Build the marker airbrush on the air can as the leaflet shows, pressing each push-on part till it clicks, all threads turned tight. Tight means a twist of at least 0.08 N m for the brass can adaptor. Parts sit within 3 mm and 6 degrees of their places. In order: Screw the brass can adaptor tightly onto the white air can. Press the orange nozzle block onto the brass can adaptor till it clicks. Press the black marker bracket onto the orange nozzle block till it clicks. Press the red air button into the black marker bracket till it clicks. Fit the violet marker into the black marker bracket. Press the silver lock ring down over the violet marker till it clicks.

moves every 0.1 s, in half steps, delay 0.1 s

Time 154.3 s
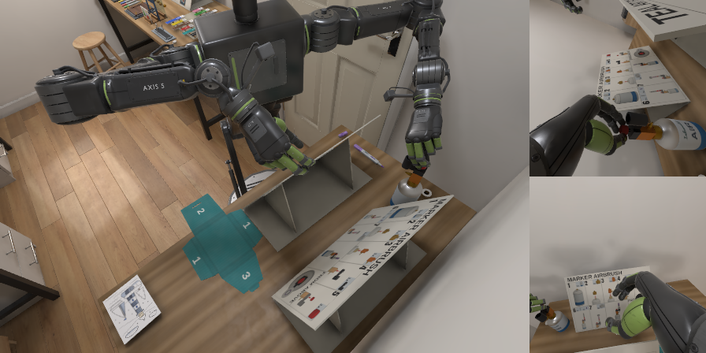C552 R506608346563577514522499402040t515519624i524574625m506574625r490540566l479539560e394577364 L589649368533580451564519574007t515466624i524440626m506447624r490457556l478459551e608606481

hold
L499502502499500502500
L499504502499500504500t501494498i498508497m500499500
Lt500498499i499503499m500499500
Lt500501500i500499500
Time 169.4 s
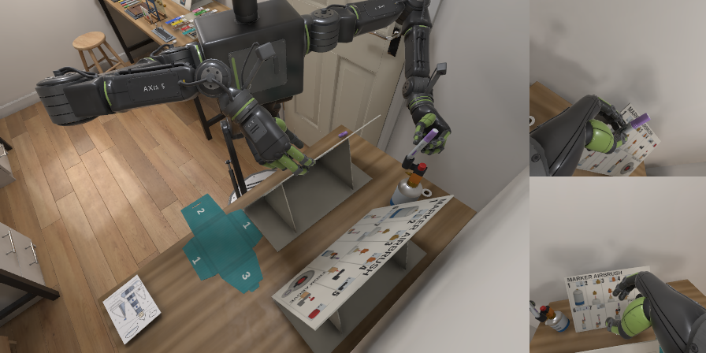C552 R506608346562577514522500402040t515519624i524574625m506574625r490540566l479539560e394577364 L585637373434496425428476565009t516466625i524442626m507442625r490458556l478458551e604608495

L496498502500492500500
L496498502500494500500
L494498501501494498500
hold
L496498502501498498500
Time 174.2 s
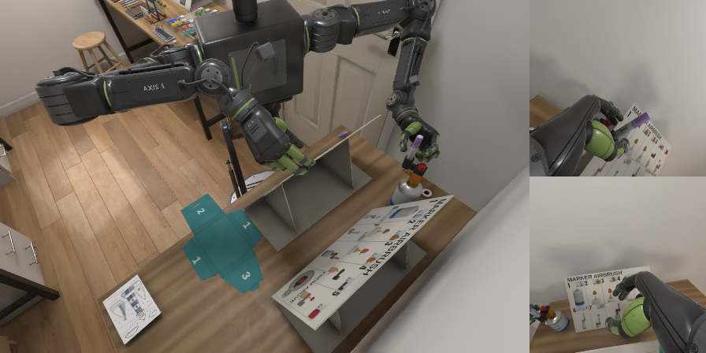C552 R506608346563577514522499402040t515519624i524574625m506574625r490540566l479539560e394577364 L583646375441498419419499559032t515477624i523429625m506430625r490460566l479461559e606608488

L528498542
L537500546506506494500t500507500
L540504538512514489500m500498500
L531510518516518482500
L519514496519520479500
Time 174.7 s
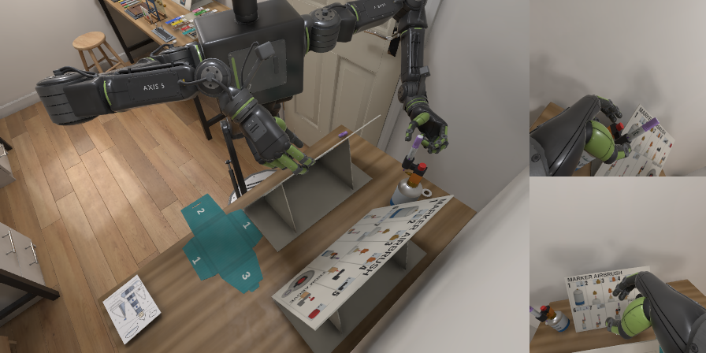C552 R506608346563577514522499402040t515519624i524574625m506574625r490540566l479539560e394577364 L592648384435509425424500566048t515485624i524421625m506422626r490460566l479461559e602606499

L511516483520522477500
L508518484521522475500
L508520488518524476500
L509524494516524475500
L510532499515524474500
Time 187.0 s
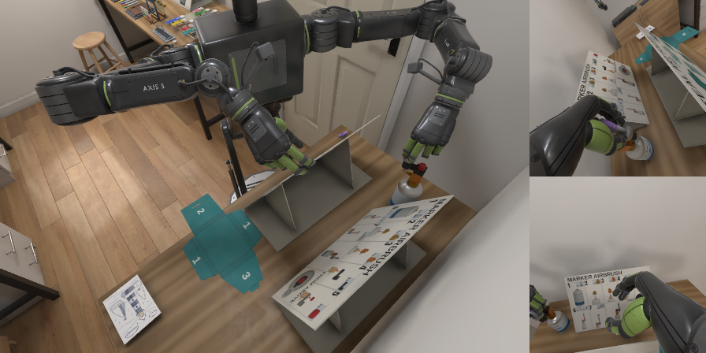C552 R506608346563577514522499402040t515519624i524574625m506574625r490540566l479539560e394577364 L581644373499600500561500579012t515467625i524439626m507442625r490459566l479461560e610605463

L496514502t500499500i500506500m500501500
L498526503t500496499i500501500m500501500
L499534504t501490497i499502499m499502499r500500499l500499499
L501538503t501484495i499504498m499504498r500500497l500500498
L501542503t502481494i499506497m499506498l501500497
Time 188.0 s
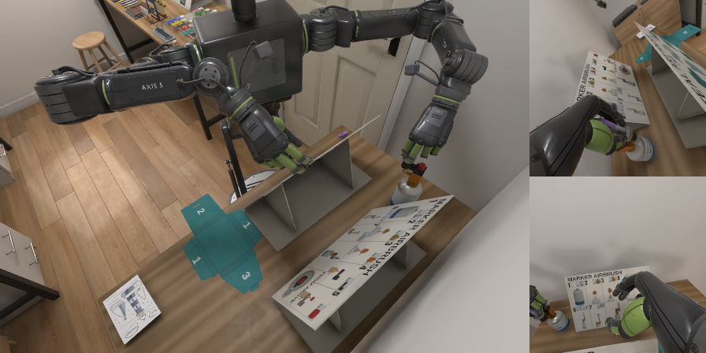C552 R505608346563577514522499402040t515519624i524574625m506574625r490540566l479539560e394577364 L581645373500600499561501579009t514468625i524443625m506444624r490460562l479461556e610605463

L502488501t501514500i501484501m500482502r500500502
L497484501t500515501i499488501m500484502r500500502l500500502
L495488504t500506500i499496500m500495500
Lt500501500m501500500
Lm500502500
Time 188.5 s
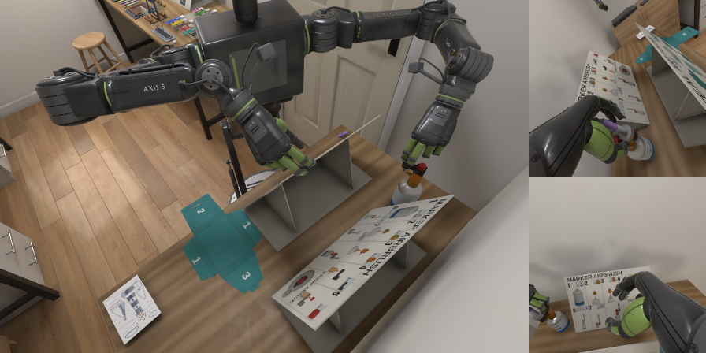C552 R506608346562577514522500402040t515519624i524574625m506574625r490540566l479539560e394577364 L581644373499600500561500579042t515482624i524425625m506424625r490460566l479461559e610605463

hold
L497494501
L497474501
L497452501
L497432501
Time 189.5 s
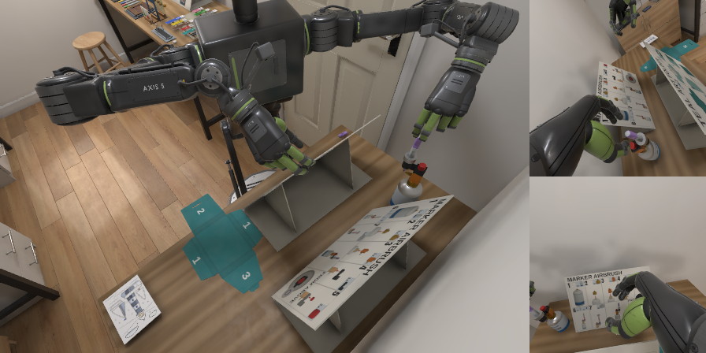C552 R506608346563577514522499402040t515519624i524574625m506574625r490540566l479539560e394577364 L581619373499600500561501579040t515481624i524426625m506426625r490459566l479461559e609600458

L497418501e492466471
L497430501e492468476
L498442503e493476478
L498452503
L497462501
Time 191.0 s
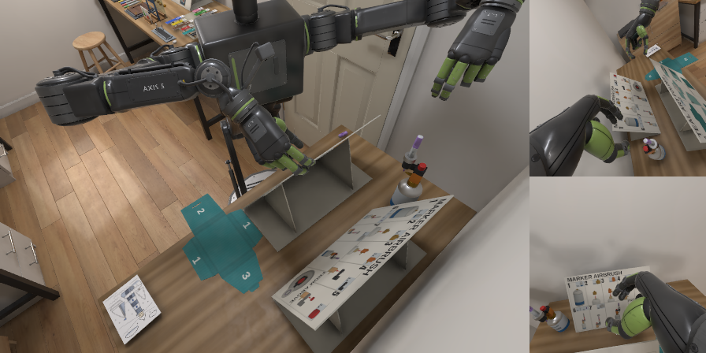C552 R506608346563577514522499402040t515519624i524574625m506574625r490540566l479539560e394577364 L581593373499600500561500579040t515481624i524426625m506426625r490459566l479461559e607589449

hold
hold
hold
hold
hold
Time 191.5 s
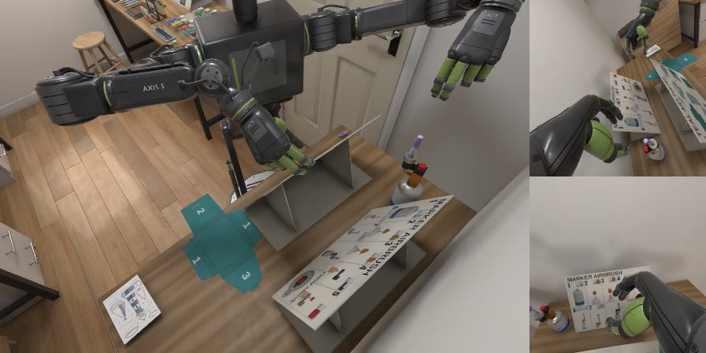C552 R506608346563577514522499402040t515519624i524574625m506574625r490540566l479539560e394577364 L581593373499600500561500579040t515481624i524426625m506426625r490459566l479461559e607589449

done
